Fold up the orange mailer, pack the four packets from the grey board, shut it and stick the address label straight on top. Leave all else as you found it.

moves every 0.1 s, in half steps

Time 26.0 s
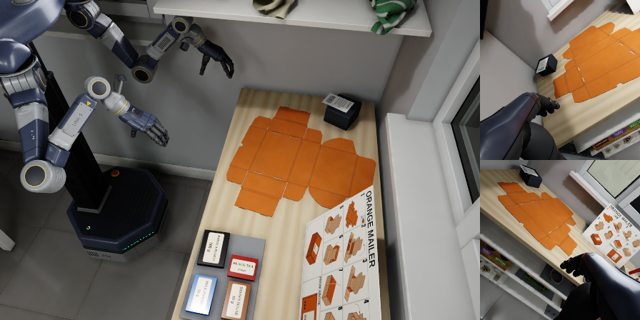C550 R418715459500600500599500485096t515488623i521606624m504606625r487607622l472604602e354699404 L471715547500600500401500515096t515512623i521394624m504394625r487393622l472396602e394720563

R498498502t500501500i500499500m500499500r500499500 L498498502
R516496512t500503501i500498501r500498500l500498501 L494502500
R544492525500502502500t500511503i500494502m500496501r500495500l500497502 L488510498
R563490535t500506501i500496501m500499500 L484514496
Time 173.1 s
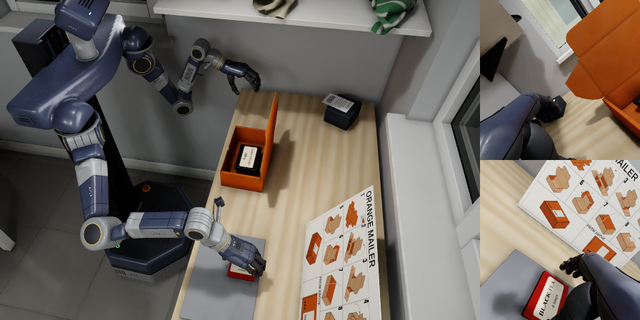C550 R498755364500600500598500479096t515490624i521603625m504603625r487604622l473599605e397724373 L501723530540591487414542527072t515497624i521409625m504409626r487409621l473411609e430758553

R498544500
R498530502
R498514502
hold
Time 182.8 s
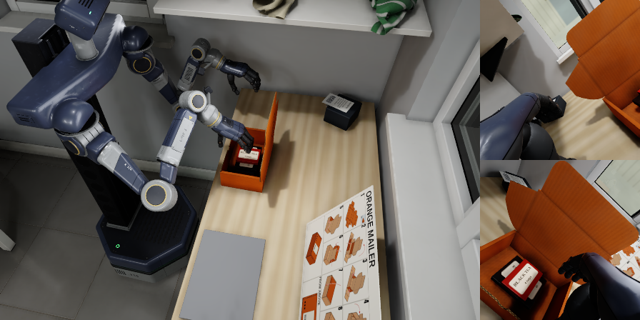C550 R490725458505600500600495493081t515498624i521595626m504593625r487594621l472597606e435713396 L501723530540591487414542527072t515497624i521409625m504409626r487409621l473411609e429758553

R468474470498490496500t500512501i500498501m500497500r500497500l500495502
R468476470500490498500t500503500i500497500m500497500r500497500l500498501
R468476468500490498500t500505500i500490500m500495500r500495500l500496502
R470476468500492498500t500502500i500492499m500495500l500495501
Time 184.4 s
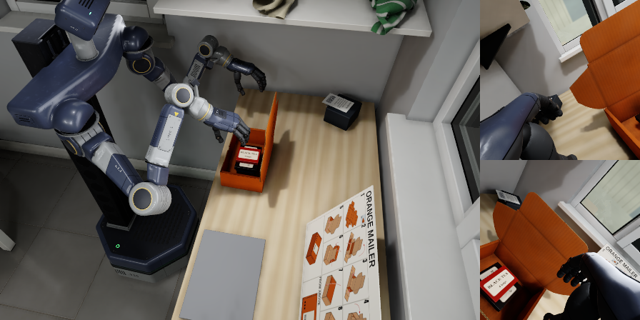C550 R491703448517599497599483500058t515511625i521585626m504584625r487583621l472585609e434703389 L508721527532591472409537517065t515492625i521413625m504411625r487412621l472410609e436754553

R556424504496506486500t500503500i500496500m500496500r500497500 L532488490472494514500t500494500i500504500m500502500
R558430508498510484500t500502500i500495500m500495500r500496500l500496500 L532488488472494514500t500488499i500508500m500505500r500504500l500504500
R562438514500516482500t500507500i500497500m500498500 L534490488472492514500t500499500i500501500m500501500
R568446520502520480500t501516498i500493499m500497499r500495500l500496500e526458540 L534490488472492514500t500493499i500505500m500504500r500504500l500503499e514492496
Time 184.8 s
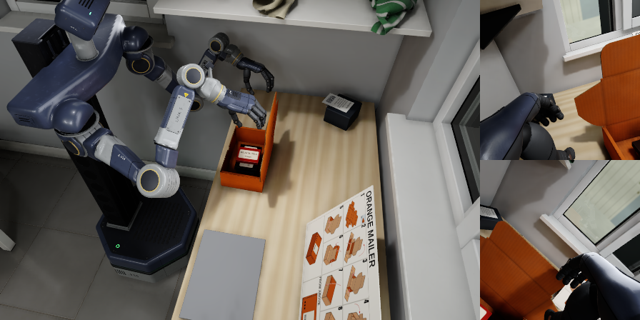C550 R505688450527596494596472493048t515516624i521579626m504579625r487579621l472581609e440692397 L515719524523586454404529505048t516482624i521421625m504416625r487416621l472415609e442751552

R572450524504522478500t500501500i500498500m500499500l500497500e526460546 L532490488472494514500t499506500i500499500m500503500l500502500e520486494
R556462520504518482500t500510498i500491499m500494499e520474540 L532490490472494514500t500502500i500502500m500505500r500504500l500503500
R524484508t499494501i500500501m500497501 L532490488472494514500
R502498500 L532488486472492514500m499500500r500503500l500504500
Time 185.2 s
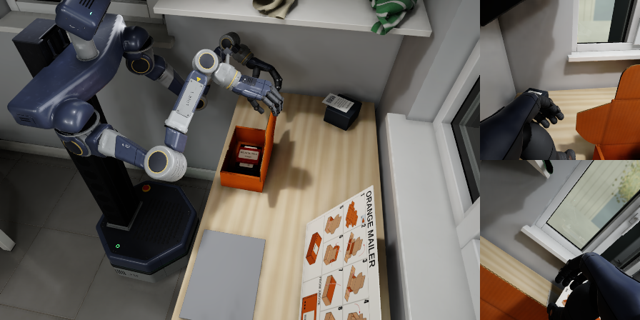C550 R518680454537593492591463481033t515525623i521572625m504574625r487576621l472578609e444686404 L523716521516576437402517495050t515485624i521421625m504420625r487420621l472418609e447748551

R496500496500502498500i500503500 L532490486472492514500t500493500i500504500m500501500r500502500
L532490486472494514500t500497500i500503500m500504500r500503500l500503500
L532492488470494514500t500493499i500504499m500503499r500503500l500502500
L524494490478494512500t501482496i500510498m500507498
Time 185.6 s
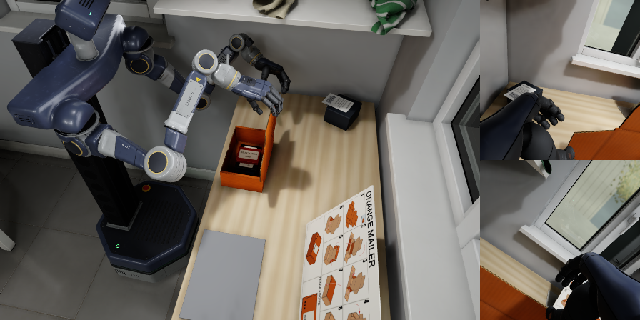C550 R517680453537592492590462480041t515519625i521575625m504575626r487576621l472578609e444686404 L530714517511562422401503488042t515481624i521424625m504423625r487423621l472421609e450745548

Lt500498500i500502500m500501500l500501500
L498496498498500500500t500492499i500505500m500503500
Lt499511502i500495501m500499501
hold
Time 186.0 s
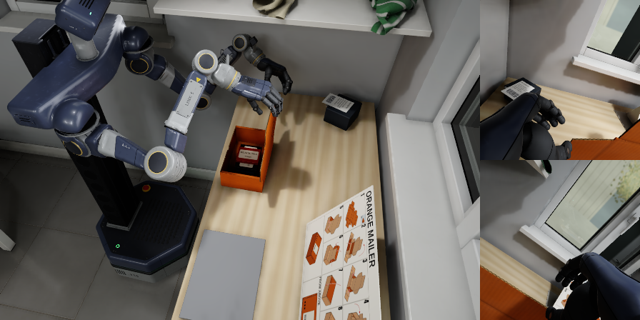C550 R517680453537592492590462480041t515519625i521575625m504575626r487576621l472578609e444686404 L532713516511558420401500487030t515473623i521429625m504426625r487424621l472422609e451745548

R498510500t500504499i500499500m500498499r500498500l500498500
R498530498t501508499i500497500m500497499
R498542496t500502500i501500500m500499500r500496500l500496500
R498542496t501508499i500496500m500498500
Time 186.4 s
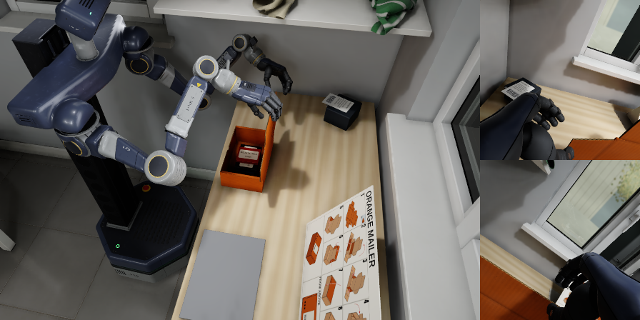C550 R518686453537592492590462480034t515524624i521573625m504573625r487573621l472576609e444690403 L532714517511559420401500487041t515481624i521425625m504425625r487424621l472422609e451745548

R498540498t500500501m500497500r500497500l500496500
R498538500t500504500i500497500m500498500r500497500e494520490 L498498500
R498530500t501513497i500493499m500495499r500498500
Rt500502499i500499500m500499500
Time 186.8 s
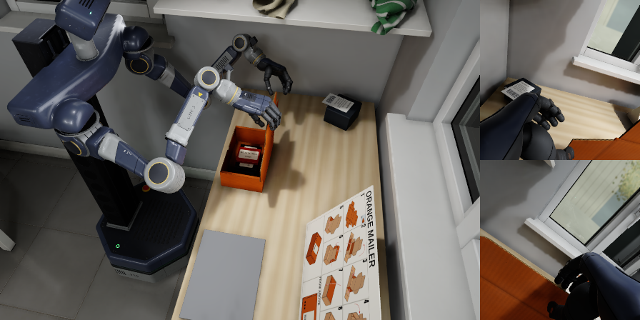C550 R518694453537592492590462480026t516529624i521569625m504570625r487570621l472572609e442695401 L532713517511559420401500487041t515481624i521425625m504425625r487424621l472422609e451744548

Rt499496500i500499500m500499500
Rt499494502i500499501m500498501r500497500l500497500
Rt500502500i500498500m500499500
Rt500501501i500498500m500497500
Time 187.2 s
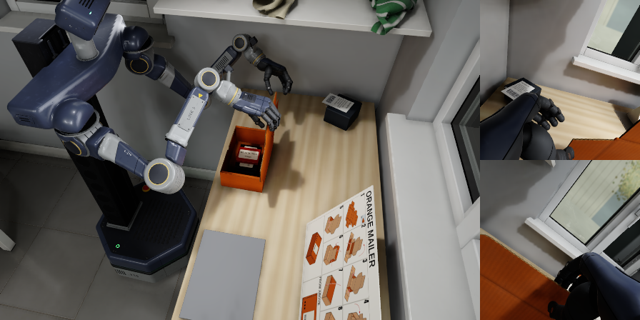C550 R518694453537592492590462480024t515528624i521567625m504568625r487567621l472570609e442695401 L532714517511559420401500487041t515481624i521425625m504425625r487424621l472422609e451745548

Rt501507498i500496499m500497499
Rt500500501i500497500m500497500r500497500l500497500
Rt500503499i500498500m500499500
Rt501511497i500495498m500498499l500497500
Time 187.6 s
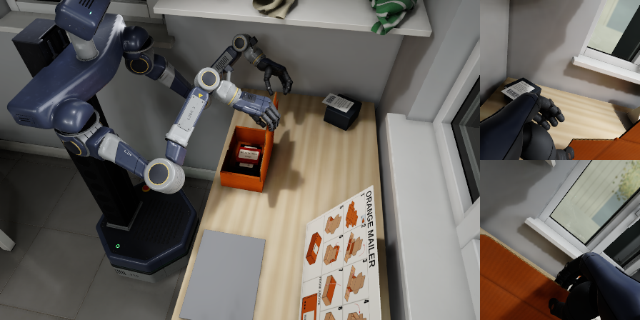C550 R518694453537592492590462480018t516531624i521564625m504565625r487565621l472567609e442695401 L532714517511559420401500487041t515481624i521425625m504425625r487424621l472422609e451745548

Rt500502500i500499500m500499500
Rt500508498i500495499m500497499
Rt499496501i500503501m500501500
Rt500505499i500497500m500498500r500497500l500497500
Rt499494502i500503501m500502501
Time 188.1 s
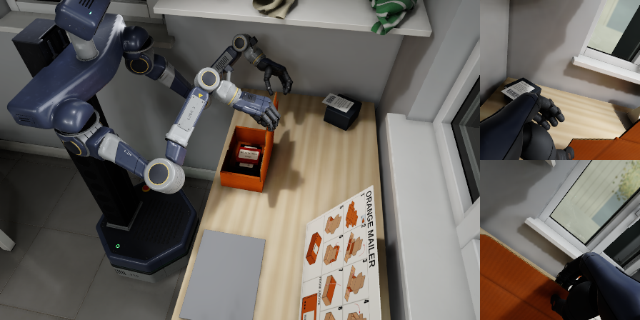C550 R518694453537592492590462480010t515537622i521562625m504563624r487563621l472565609e442695401 L532713517511559420401500487041t515481624i521425625m504425625r487424621l472422609e451745548

Rt500505499i500496499m500498500
Rt499495502i500500501m500498501
Rt501504499i500497500m500499500
Rt501512496i500494498m500497499
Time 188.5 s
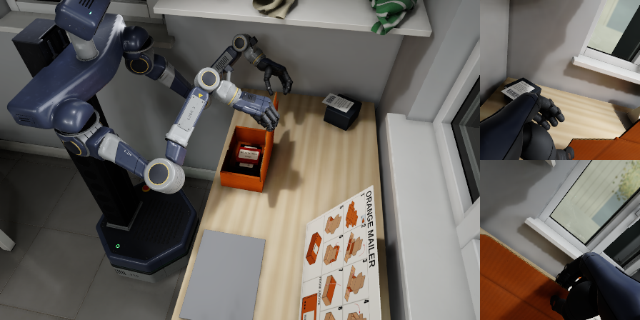C550 R518694453537592492590462480008t515537623i521559625m504562625r487561621l472563609e442695401 L532713517511559420401500487041t515481624i521425625m504425625r487424621l472422609e451745548

Rt500501500i500499500m500499500r500497500l500497500
Rt500505498i500497499m500497499
Rt501512495i499492497m500496499r500495500l500495500
Rt503520490i499488495m500494497
